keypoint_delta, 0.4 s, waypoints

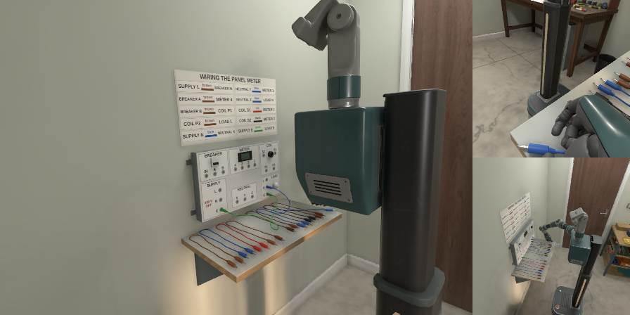R 425 444 1159, 47 86 -18, -35 0 -94, 12, tips 17 28 107, 17 66 108, 6 43 74, -10 40 66, -21 39 59. Base. Camera 474, -1 15 99, 100 6 0

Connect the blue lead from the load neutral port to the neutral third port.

R509523487498501505506501512t500500500i500500500m500500499r500500499l500500500 B500500500
